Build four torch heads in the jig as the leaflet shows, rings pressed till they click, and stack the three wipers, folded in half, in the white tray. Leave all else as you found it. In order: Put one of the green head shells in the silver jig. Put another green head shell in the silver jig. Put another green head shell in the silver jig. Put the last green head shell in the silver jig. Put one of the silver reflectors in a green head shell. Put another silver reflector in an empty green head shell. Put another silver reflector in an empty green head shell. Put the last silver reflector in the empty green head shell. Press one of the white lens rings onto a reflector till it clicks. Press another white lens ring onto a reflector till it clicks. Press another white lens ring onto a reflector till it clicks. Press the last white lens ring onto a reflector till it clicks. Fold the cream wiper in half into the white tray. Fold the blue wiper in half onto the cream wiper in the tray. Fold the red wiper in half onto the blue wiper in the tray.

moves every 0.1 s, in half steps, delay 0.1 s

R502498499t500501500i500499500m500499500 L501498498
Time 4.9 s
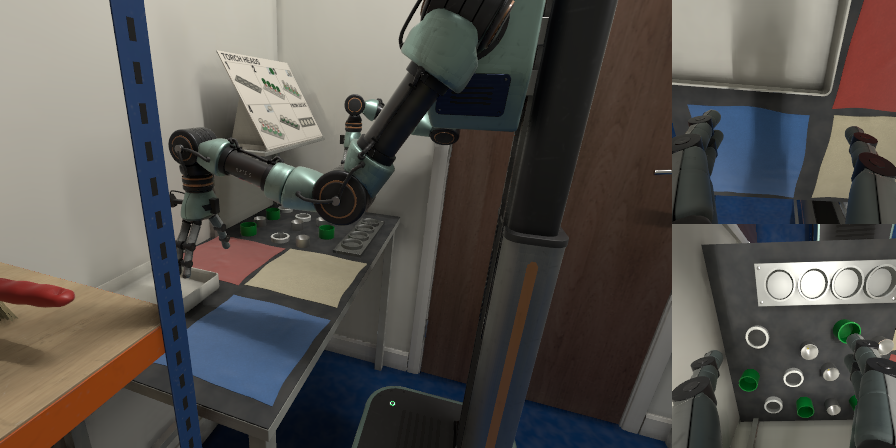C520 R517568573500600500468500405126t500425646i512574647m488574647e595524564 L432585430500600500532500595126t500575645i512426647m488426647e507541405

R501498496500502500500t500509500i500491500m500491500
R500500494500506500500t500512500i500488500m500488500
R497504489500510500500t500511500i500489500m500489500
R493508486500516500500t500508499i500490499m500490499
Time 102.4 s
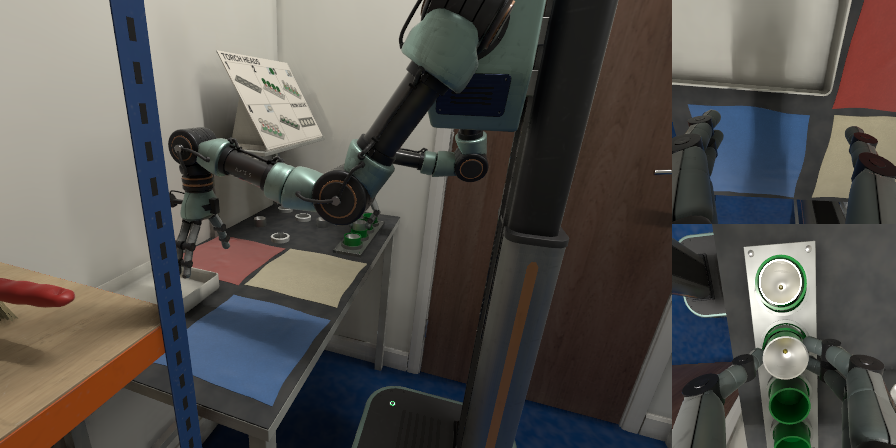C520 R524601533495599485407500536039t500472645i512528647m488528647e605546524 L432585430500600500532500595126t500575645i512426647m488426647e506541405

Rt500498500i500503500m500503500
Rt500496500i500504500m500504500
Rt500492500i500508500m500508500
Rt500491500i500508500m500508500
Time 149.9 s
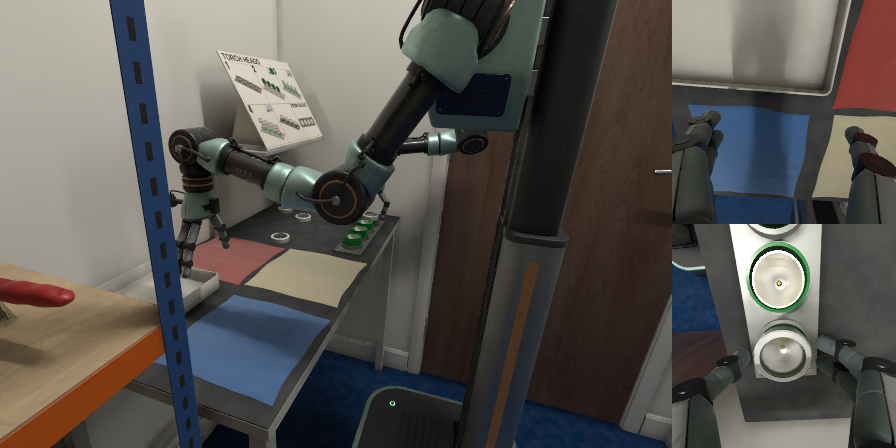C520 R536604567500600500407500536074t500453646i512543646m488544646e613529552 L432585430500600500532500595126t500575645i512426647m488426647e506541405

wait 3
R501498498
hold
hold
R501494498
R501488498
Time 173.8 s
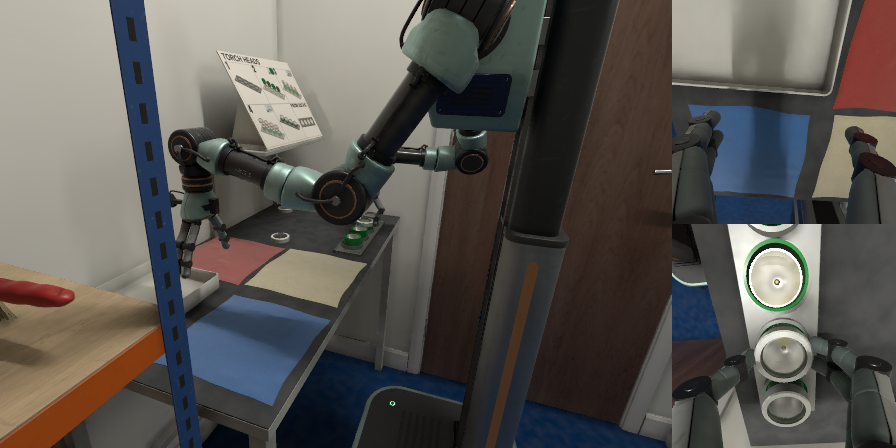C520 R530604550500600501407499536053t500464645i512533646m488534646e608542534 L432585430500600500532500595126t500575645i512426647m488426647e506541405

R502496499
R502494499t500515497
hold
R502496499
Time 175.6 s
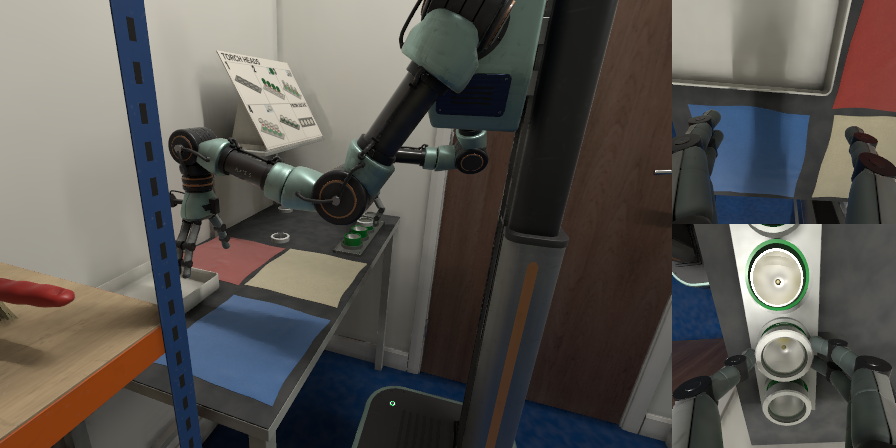C520 R530604550500600500407500536053t500464645i512534646m488535647e608542534 L432585430500600500532500595126t500575645i512426647m488426647e506541405

Rt500504500i500497500m500497500
Rt500499500i500501500m500501500
Rt500498500i500502500m500502500
Rt500497500i500503500m500503500
Rt500496500i500504500m500504500
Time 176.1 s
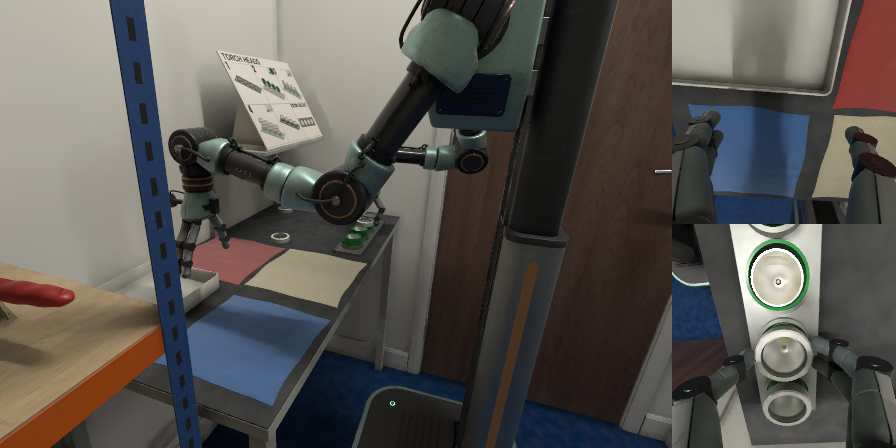C520 R530604550500600500407500536057t500462645i512535647m488536647e608542534 L432585430500600500532500595126t500575645i512426647m488426647e506541405

Rt500488500i500512500m500512500
Rt500490500m500510500
Rt500493500
hold
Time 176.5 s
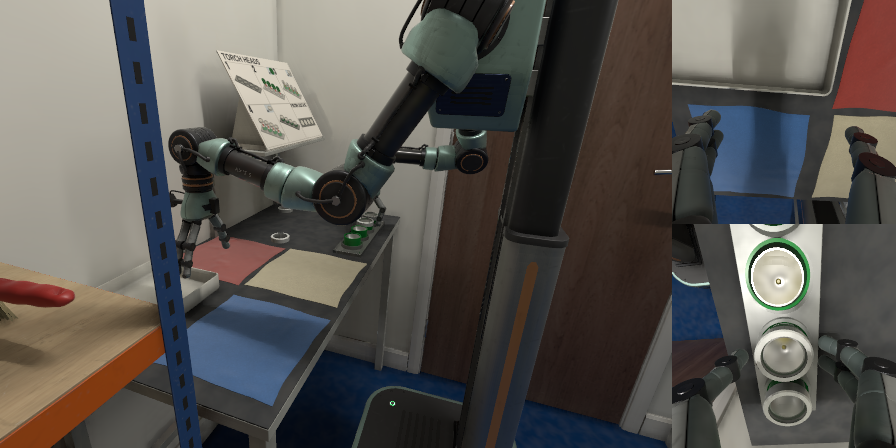C520 R530604550500600500407500536077t500452646i512545647m488546647e608542534 L432585430500600500532500595126t500575645i512426647m488426647e506541405

hold
hold
R500494500
R500490500
R500482500
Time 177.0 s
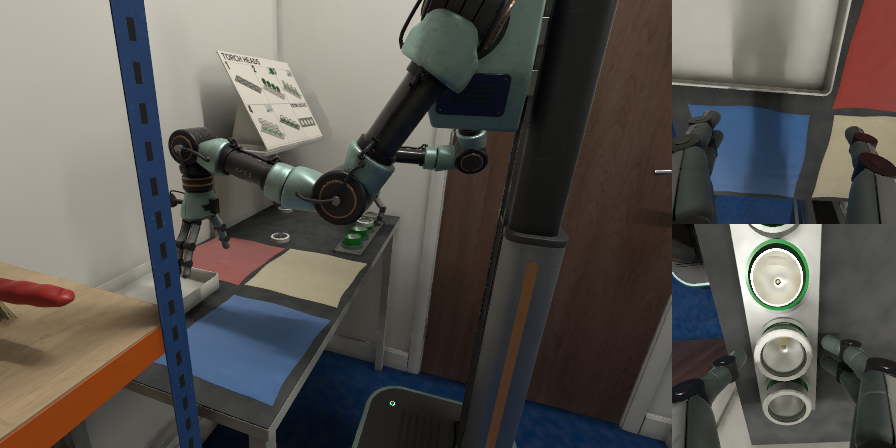C520 R530603550500600500407500536079t500451646i512547647m488547647e608542534 L432585430500600500532500595126t500575645i512426647m488426647e506541405

R500476500500502500500
R495472505498508501500
R489474510497512503500
R483480516497518505500
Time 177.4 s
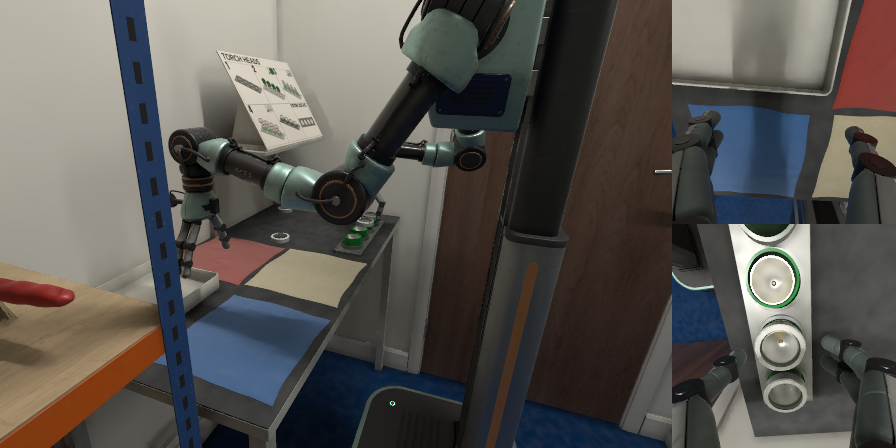C520 R529598551499600499408500540079t500451646i512547647m488547647e608540538 L432585430500600500532500595126t500575645i512426647m488426647e506541405

R476486519494524507500
R473490522492528506500
R471492523494530507500
R470494525494530507500
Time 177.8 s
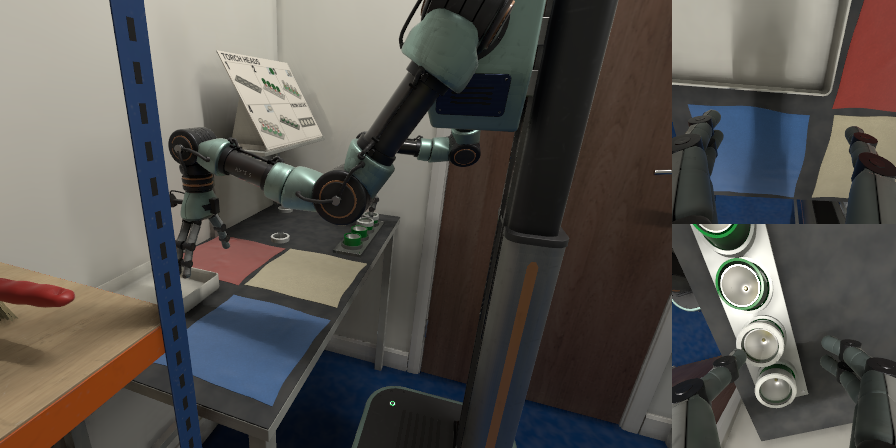C520 R523596556495600495417498556079t500451646i512547647m488547647e606538544 L432585430500600500532500595126t500575645i512426647m488426647e506541405

R471494523494530507500
R471494523494530507500
R473494522494528509500
R473494522494528509500
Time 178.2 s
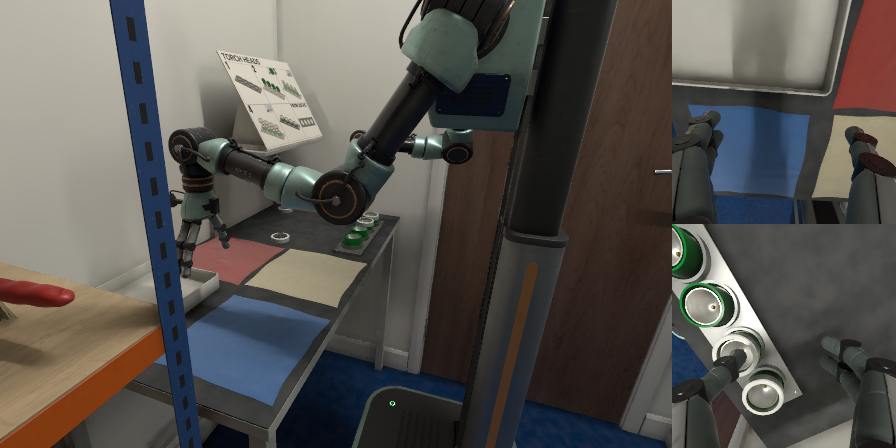C520 R516595561488599492432498573079t500451646i512547647m488547647e601537548 L432585430500600500532500595126t500575645i512426647m488426647e506541405

R471494523494530507500
R471494523494530507500
R471492523494530509500
R471492523495530509500
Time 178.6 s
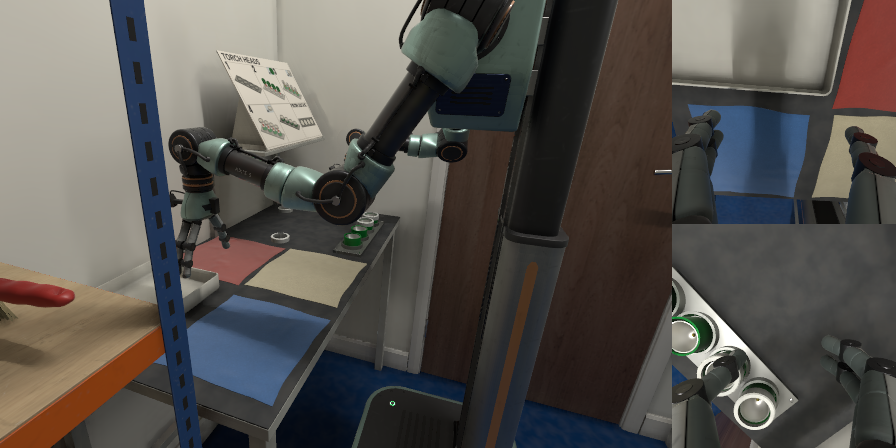C520 R510594566481598491450499587079t500451646i512547647m488547647e598536550 L432585430500600500532500595126t500575645i512426647m488426647e506541405

R471494521498530508500
R471496521500530508500
R470496521502528509500
R471498521502530509500
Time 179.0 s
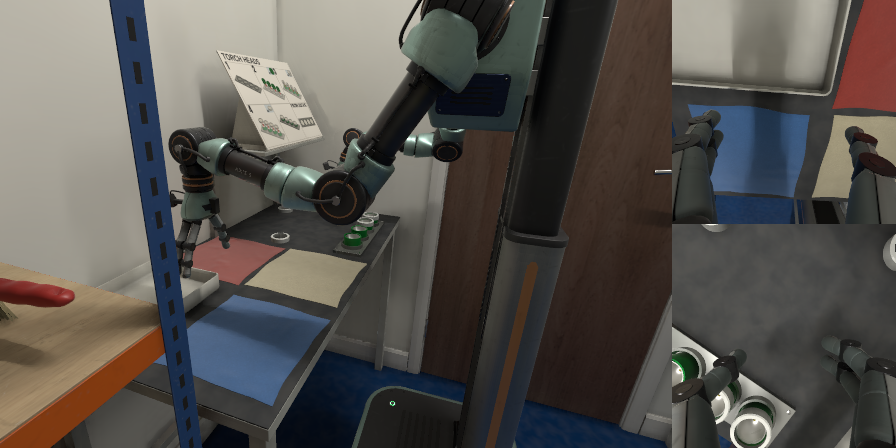C520 R503593571473596494471498596079t500451646i512547647m488547647e595536551 L432585430500600500532500595126t500575645i512426647m488426647e506541405

R469496523504530509500
R471496521506530510500
R472498519506530510500
R470496521506528510500
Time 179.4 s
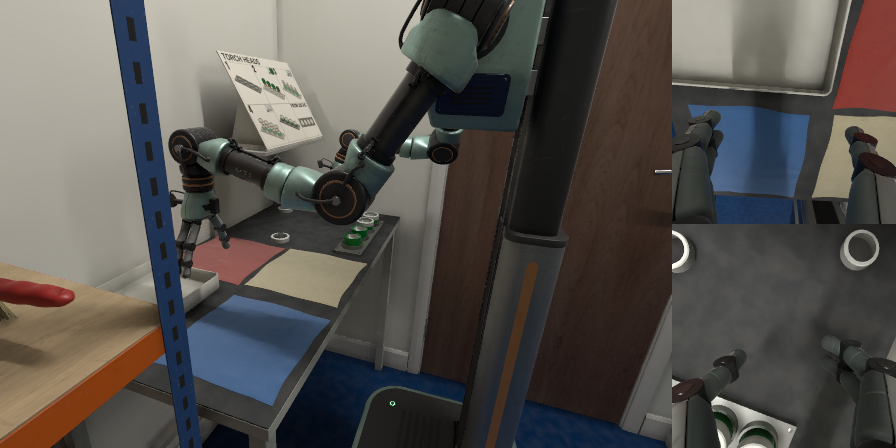C520 R496593577467594503494494600079t500451646i512547647m488547647e591537549 L432585430500600500532500595126t500575645i512426647m488426647e506541405

R470496521506528510500
R469498523506530510500
R470498521506530510500
R471498521504530509500
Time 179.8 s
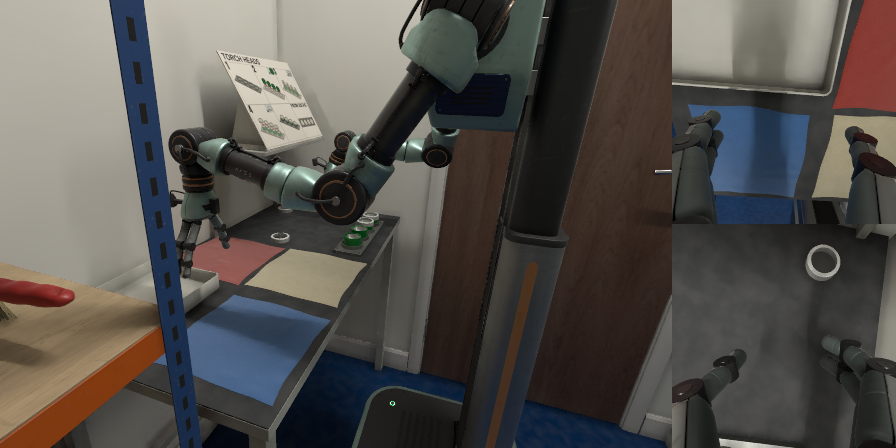C520 R488593582462591514516491598079t500451646i512547647m488547647e586540546 L432585430500600500532500595126t500575645i512426647m488426647e506541405

R470496521504530509500
R470496521506530510500
R470496521506530510500
R470498521506530510500
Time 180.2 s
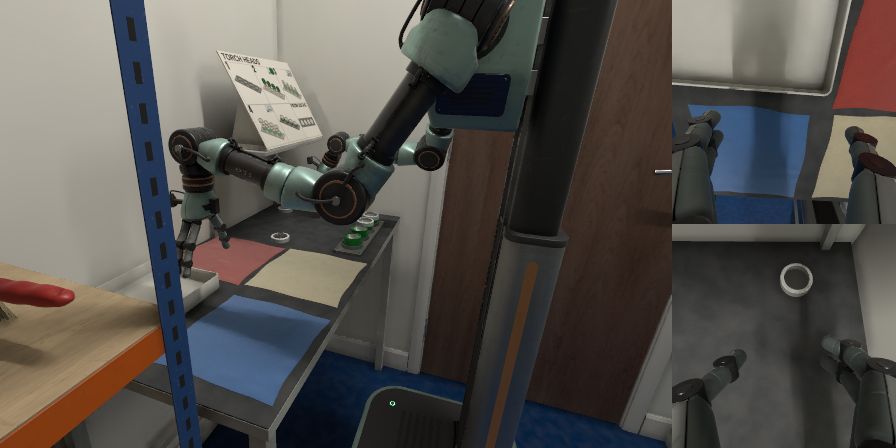C520 R481593587460588526539491592079t500451646i512547647m488547647e580542543 L432585430500600500532500595126t500575645i512426647m488426647e506541405

R470498521506528510500
R474496518504524507500
R480496513503520505500
R487498509503514505500
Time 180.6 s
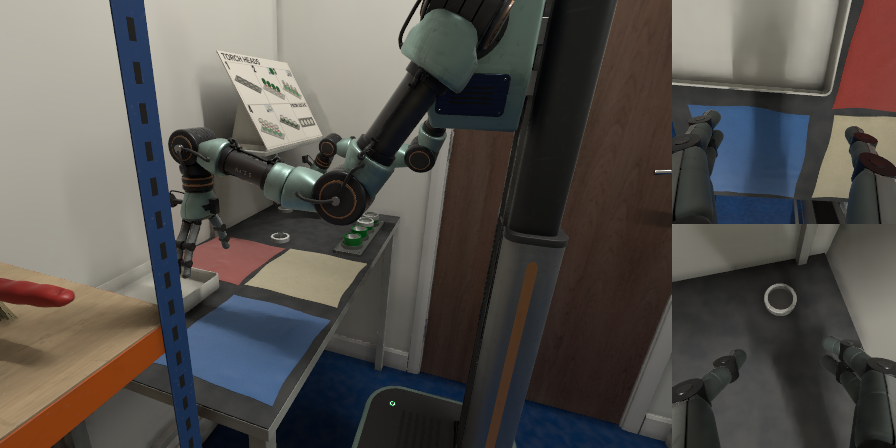C520 R475593592461585536557491582079t500451646i512547647m488547647e572543540 L432585430500600500532500595126t500575645i512426647m488426647e507541405

R493498504503510505500
hold
hold
hold
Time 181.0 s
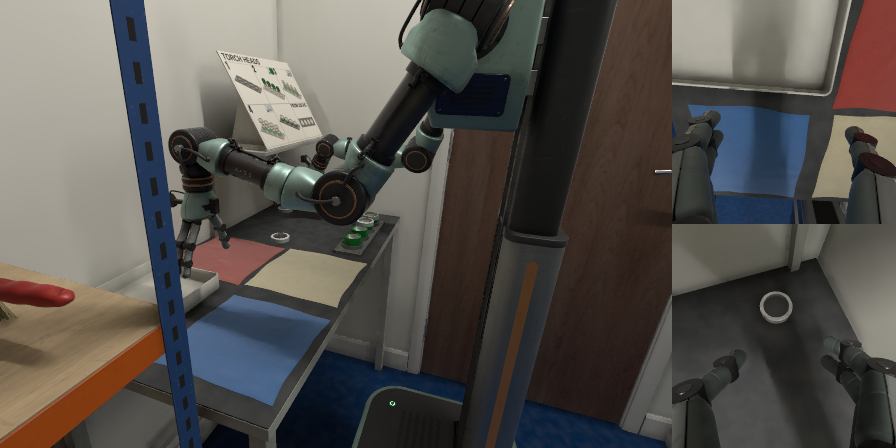C520 R473593593461583540562492578079t500451646i512547647m488547647e569543538 L432585430500600500532500595126t500575645i512426647m488426647e507541405

R501502498 L501504498
R501516498e494516500 L501516498e498516501
R501532498e496534501 L502532499e498534501
R502542499e496542501 L502542499e498542501
R502542501e496540499 L500542500e498540501
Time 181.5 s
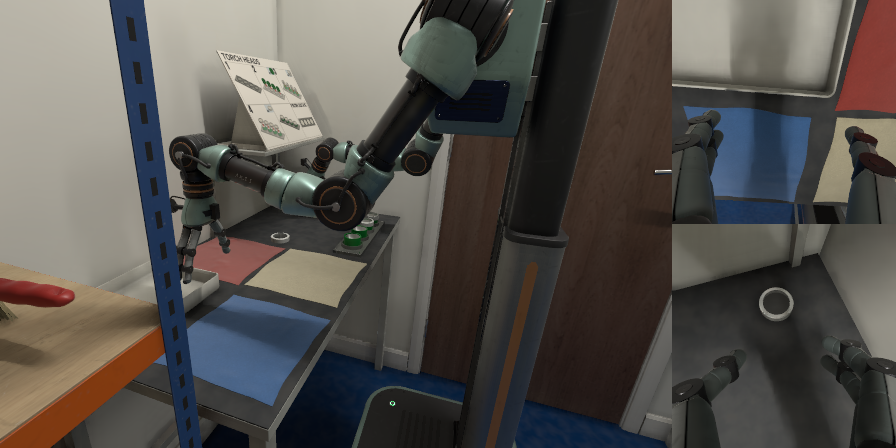C520 R473597593461583539562492578079t500451646i512547647m488547647e569547538 L432589430500600500532500595126t500575645i512426647m488426647e507545405

R502536499e496540501 L502538499e498540501
R502522499e498532501 L502524499e498532501
R502508499
hold
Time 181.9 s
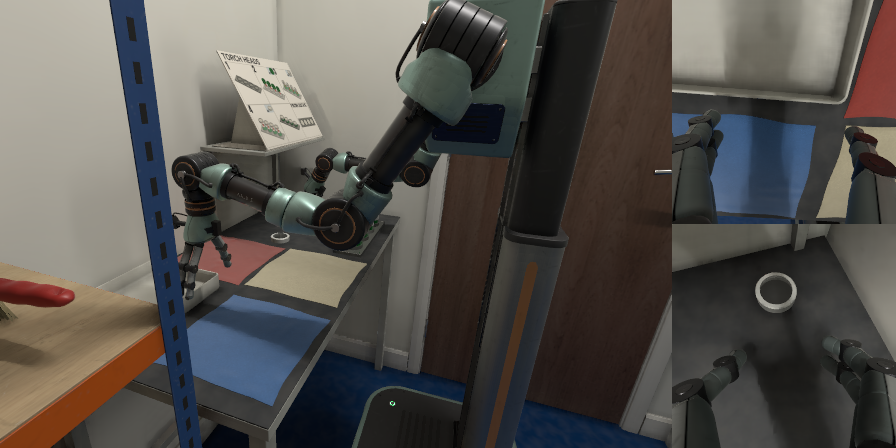C520 R473605593462583539562492578079t500451646i512547647m488547647e569555538 L433598430500600500532500595126t500575645i512426647m488426647e507553405

hold
hold
hold
R496498501
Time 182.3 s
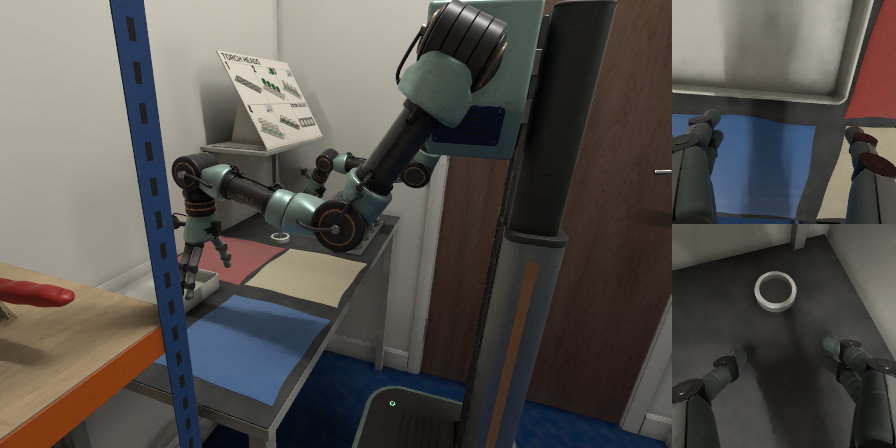C520 R474605593461583540562492578079t500451646i512547647m488547647e569555538 L432598430500600500532500595126t500575645i512426647m488426647e507554405

R490500506
R482502512502500501500
R475504516503502503500
R467508522505502503500
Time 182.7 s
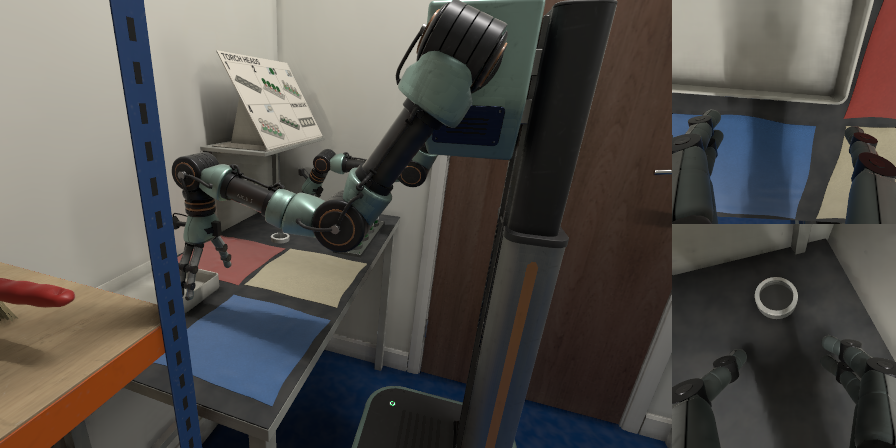C520 R470606596461583540562491578079t500451646i512547647m488547647e566555538 L432598430500600500532500595126t500575645i512426647m488426647e507554405

R462508527505502503500
R460508526
R462508525504500501500
R467508522504500501500
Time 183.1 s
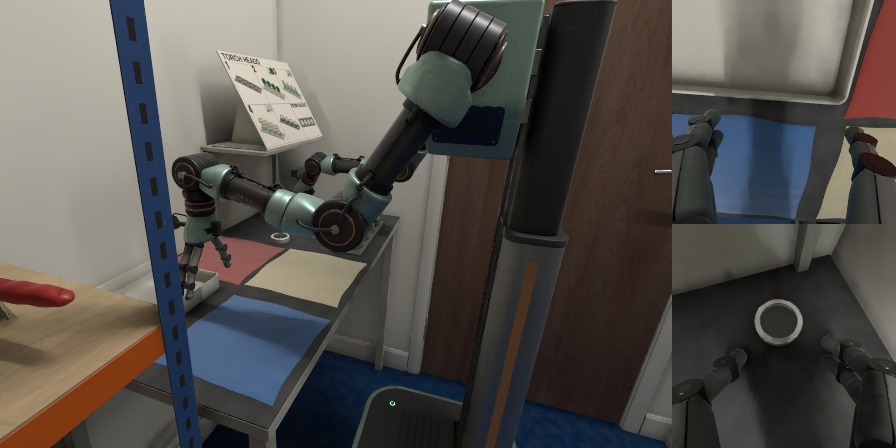C520 R462608601460581543563490577079t500451646i512547647m488547647e556551539 L432598430500600500532500595126t500575645i512426647m488426647e507554405

R472506519
R474504518
R477504517
R482502512
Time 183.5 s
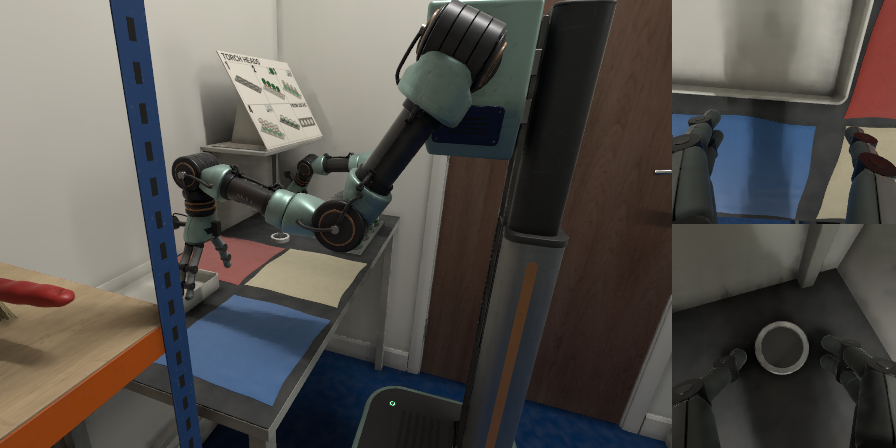C520 R455610606460581544563489577079t500451646i512547647m488547647e546546540 L432598430500600500532500595126t500575645i512426647m488426647e507554405

R488500507
R493502504
R497502503
hold
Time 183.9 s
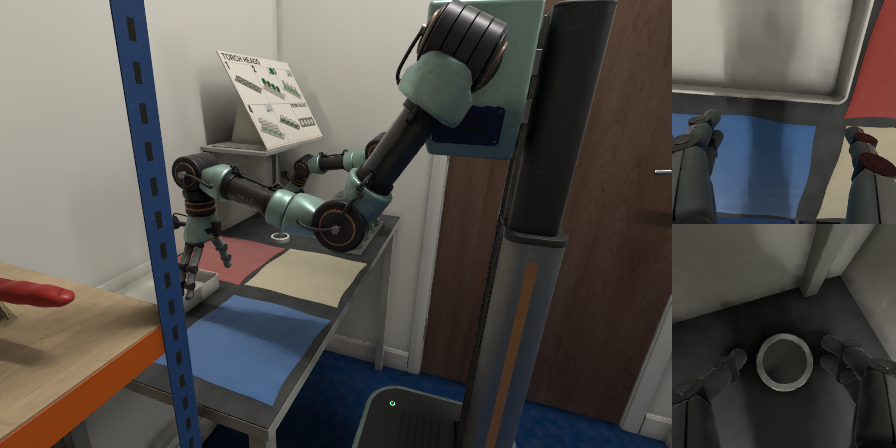C520 R452611608460580544563490577079t500451645i512547647m488547647e541541542 L433598430500600500532500595126t500575645i512426647m488426647e507554405

hold
Rt500505500i500496500m500496500
Rt500513500i500488500m500488500
Ri500488500
Ri500489500m500489500
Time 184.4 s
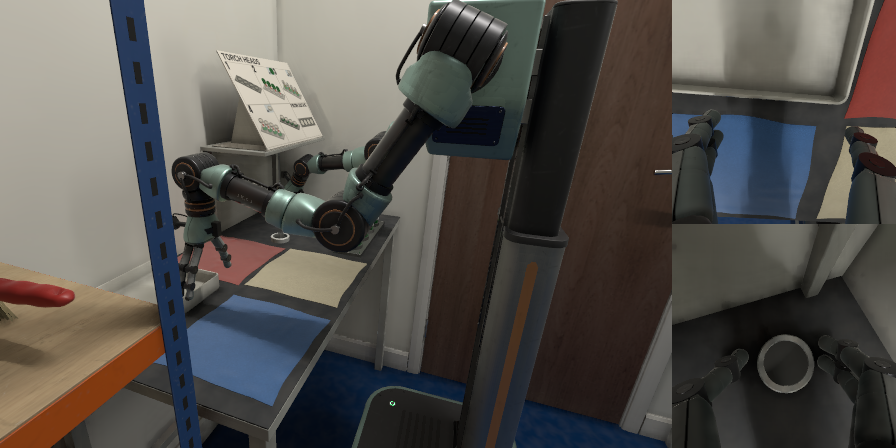C520 R452611608459580543563490577068t500456645i512541647m488541647e540541542 L432598430500600500532500595126t500575645i512426647m488426647e507554405

Rt500504500i500495500m500495500
Rt500504500i500497500m500496500
Rt500501500i500499500m500499500
Rt500505499i500497499m500497499
Rt500508499i500495499m500495499
hold
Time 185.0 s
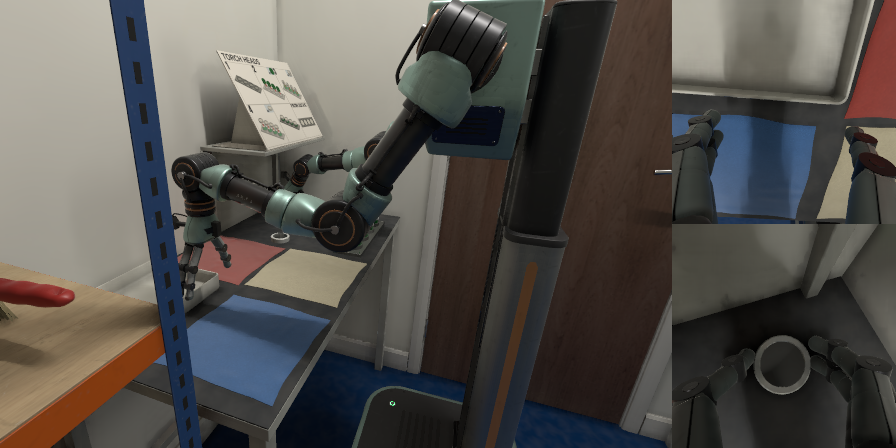C520 R452611608459580544563490577056t500461645i512533646m488535647e540541542 L432598430500600500532500595126t500575645i512426647m488426647e507554405

Rt500508499i500496500m500494499
hold
R507500498i500498500m500493499
R509498496t500508499
R515498492i500499500m500492499
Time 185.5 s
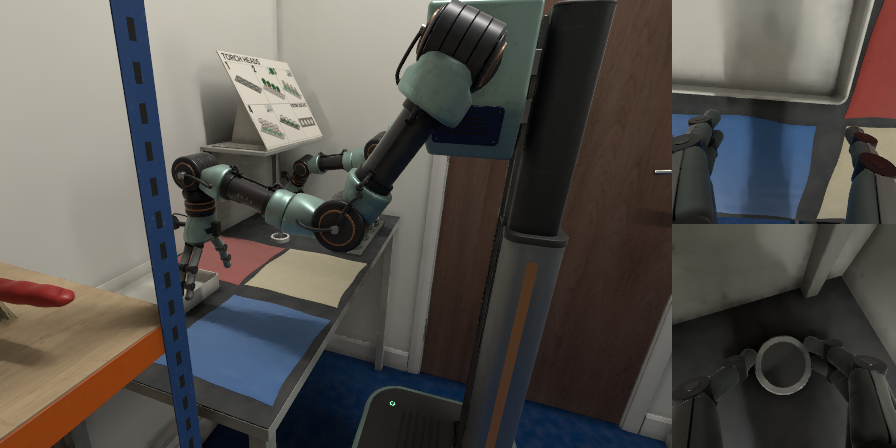C520 R452611608460580544563490577052t500463645i512528646m488535646e541541542 L432598430500600500532500595126t500575645i512426647m488426647e507554405

R518498486
R524496480
R532496473
R540496467
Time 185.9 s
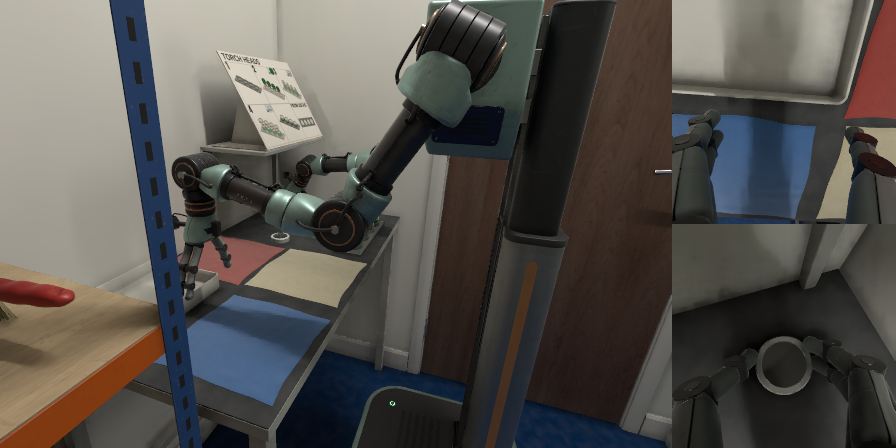C520 R455611605460581544563490577051t500464645i512528646m488535647e546546540 L432598430500600500532500595126t500575645i512426647m488426647e507554405

R544496460500498500500
R547498457
R549498457
R548496459499498502500t500505500
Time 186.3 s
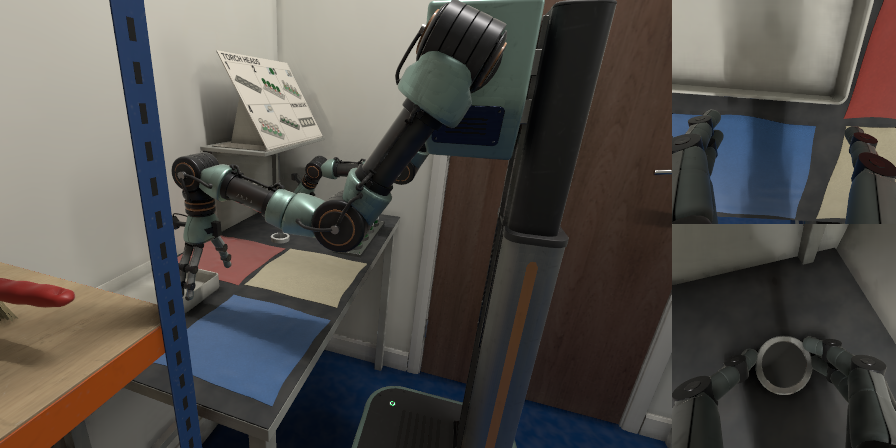C520 R465611597460581544562489577050t500464645i512528646m488535647e559554536 L432598430500600500532500595126t500575645i512426647m488426647e507554405

R549498457
R549498457
R547498457
R549498457501498498500m500492499
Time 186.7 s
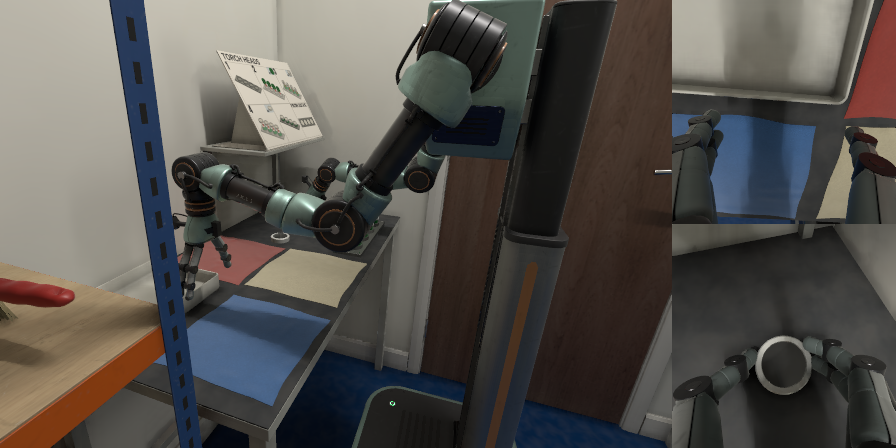C520 R475611588459580543562490578051t500463646i512528646m488535647e573559532 L432598430500600500532500595126t500575645i512426647m488426647e507554405

R549498457i500501500m500493499
R548498459500498500500t500505499
R544500460
R541500463m500492499
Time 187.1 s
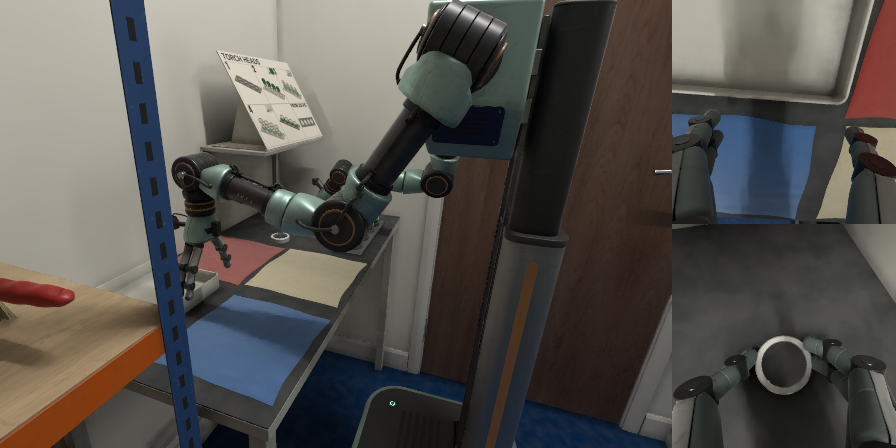C520 R485611579459580543561490579051t500463646i512528646m488535647e585561528 L432598430500600500532500595126t500575645i512426647m488426647e506554405

R536500466
R528500474t500506499i500499500
R520500480m500491499
R514500487t500507499
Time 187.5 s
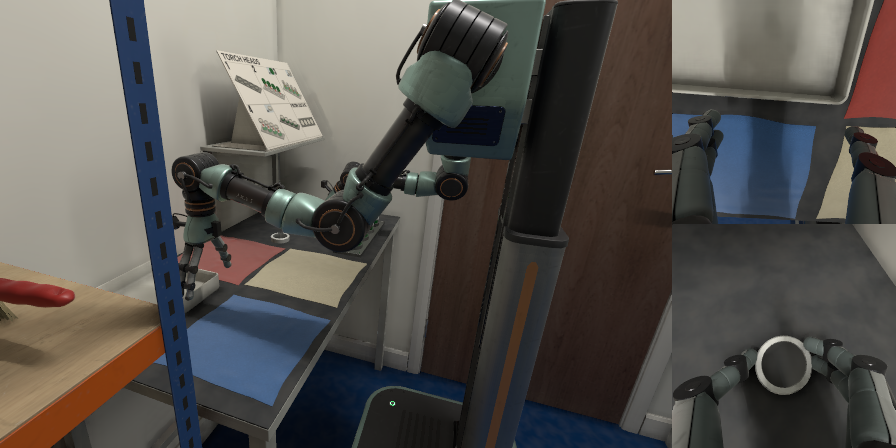C520 R493611572458580543561490579051t500464645i512528646m488535647e594561524 L432598430500600500532500595126t500575645i512426647m488426647e506553405

R508500492t500506499i500499500
Rm500492499
Rt500505499
hold
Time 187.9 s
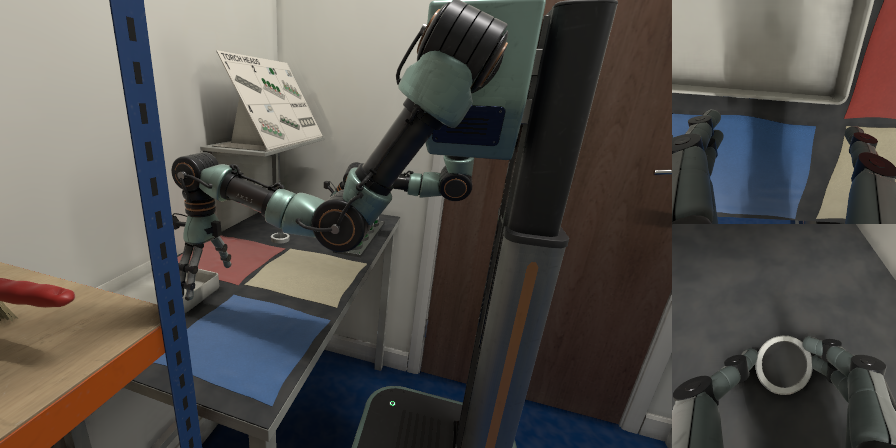C520 R495611570458580542561490579051t500463645i512528646m488536647e596561523 L432598430500600500532500595126t500575645i512426647m488426647e506553405

Ri500501500m500493499
Rt500503500m500495500
Rt500501500i500501500m500498500
Rt500499500m500501500
R502498501t500498500i500502500m500502500
Rt500496500i500503500m500503500
Rt500495500i500505500m500504500
Rt500487500i500517501m500511500
R501498498t500485500m500508500
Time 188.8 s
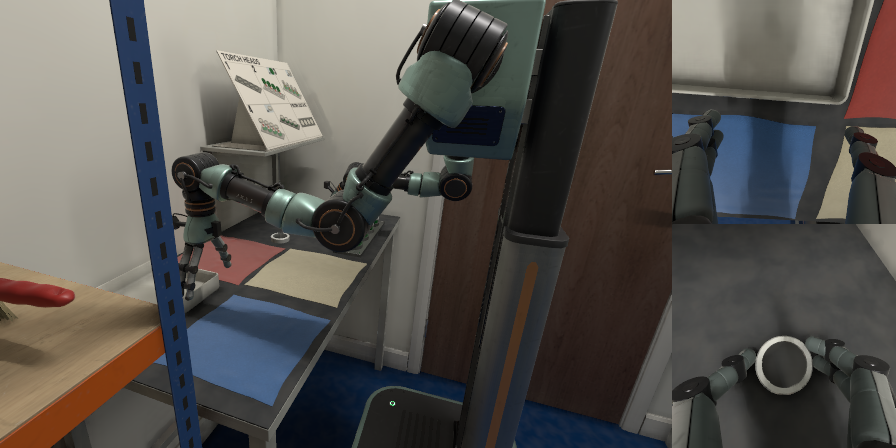C520 R495611571459581542561490579058t500460645i512531646m488540647e596561523 L432598430500600500532500595126t500575645i512426647m488426647e506553405

Rt500485500
Rt500489500i500506500
hold
hold
